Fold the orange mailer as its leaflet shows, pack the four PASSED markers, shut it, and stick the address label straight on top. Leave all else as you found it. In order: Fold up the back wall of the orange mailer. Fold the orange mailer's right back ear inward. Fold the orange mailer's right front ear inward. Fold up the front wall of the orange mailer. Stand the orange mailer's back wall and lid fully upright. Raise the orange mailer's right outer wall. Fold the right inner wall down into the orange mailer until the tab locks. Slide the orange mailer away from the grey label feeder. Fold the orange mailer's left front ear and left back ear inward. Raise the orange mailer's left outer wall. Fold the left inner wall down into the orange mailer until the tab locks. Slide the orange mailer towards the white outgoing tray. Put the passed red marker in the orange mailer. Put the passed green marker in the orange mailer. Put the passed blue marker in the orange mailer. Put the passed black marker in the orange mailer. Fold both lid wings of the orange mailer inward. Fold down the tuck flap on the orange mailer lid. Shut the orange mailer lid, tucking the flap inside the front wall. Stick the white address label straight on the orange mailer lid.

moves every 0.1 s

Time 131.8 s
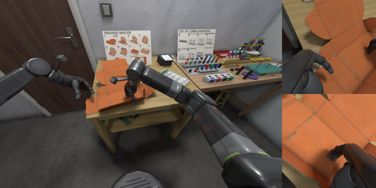C545 R486605347513595472456531585080t515499624i523595626m506594625r490540566l479539560e562574315 L427593345563570466498458409096t515536606i521435626m496389626r484370611l464380589e379558264 E488536

L490500526480480482500
L490500525480479482500
Rm500501502 L491500524480479482500
Ri502499500 L491499524480480482500
L491499523481480482500
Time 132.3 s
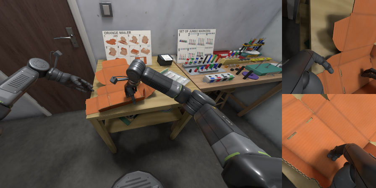C545 R486605347513595472457531585080t515499624i524594626m506594625r490540566l479539560e562574314 L423591358591534475508428432096t515536606i521435626m496389626r484370611l464380589e389561274 E488536

L494500516486486488500
Rt499504501m500502502 L497500507494493495500
Ri502499500
L500500501
Rt500505500i502499500
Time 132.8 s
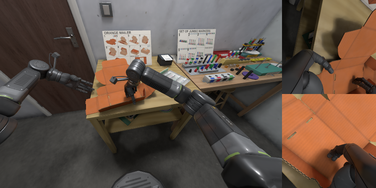C545 R486605347514595472457531585081t515498625i524595625m506594625r490540566l479539560e562574314 L422591362597521484508419442096t515536606i521435626m496389627r484370611l464380589e393561278 E488536

hold
Rm500503502 Lm505496498
Lm507491497
Lm506491497
Lm504494498
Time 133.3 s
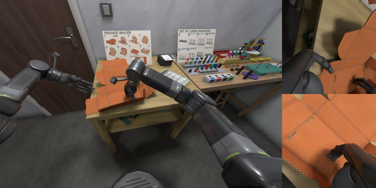C545 R486605347514595472456531584080t515500624i524595625m506594625r490540566l479539560e561574314 L422591362596521484508419442096t515536606i521435626m501383624r484370611l464380589e393561278 E488536

Rt500503501
hold
Rm500504502 Lm500499499
Ri502500501
hold
hold
Rm500504502
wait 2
Rt500503500
Ri503499500
L501499500
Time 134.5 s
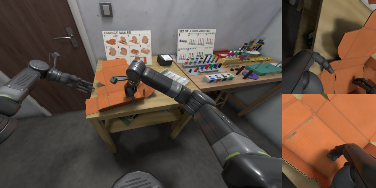C545 R486605347513595472456531585080t515499624i524595626m506595625r490540566l479539560e562574314 L422591362596521484508419442096t515536606i521435626m504378622r484370611l464380589e393561278 E488536

L501499499
hold
Rm500505502 L500500500
Rt499502501
hold
L507500503499500500500
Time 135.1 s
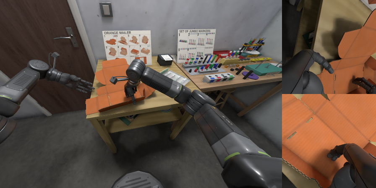C545 R486605347514595472456531585081t515498624i524595625m507594625r490540566l479539560e562574314 L422590362596521484508419442096t515536606i521435626m504378622r484370611l464380589e393561277 E488536

L521502510498499502500
L540503518498498502500e514497511
Rt500504500 L559502525
Rm499505502 L559500522501499502500r500499500
L541498507507498504500r500498499
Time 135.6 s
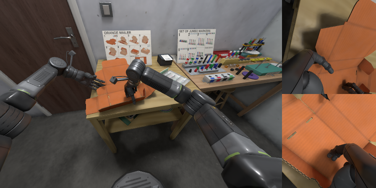C545 R486605347513595472456531585081t515499624i524595625m507595625r490540566l479539560e561574314 L442591370596523485511419443096t515536606i521435626m504378622r485371611l464380589e401560283 E488536

Rm499506502 L518496491512496506500r499497499
L509495482515496506500m502501501
L512496478518496507500r500501500
L515499474522495509500m502501502e463497463
L517503471525494510500m501501501
